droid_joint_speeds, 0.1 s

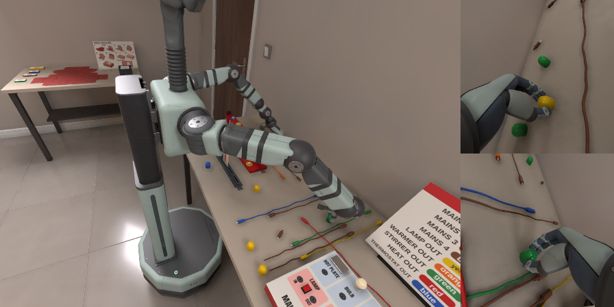R joints 103 45 -3 56 -37 -33 -62, 544 -458 24, 0 0 -100, 77 64 0, 20, tips 13 20 105, 20 54 106, 5 53 106, -8 34 55. L joints 105 3 15 69 -9 -8 -40, 630 76 25, 0 0 -100, -77 64 -1, 20, tips 12 -20 105, 20 -53 106, 5 -53 106, -8 -34 55. Torso joints 689. Base. Camera -93 -755 714, 36 72 -60, 91 -40 7

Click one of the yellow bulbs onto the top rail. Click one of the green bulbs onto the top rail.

[0.54, -0.10, -0.35, 0.44, 0.06, 0.07, 0.00, 0.94, 0.009, 0.065, -0.018, 0.001, -0.036, -0.008, 0.000, -0.029, -0.008, 0.000, 0.000, -0.011, 0.16, 0.02, 0.00, 0.14, 0.01, -0.02, 0.02, 0.93, -0.002, -0.065, -0.019, -0.009, 0.026, -0.010, 0.000, 0.028, -0.008, 0.000, 0.000, -0.011, 0.000, 0.000, 0.000, 0.00]
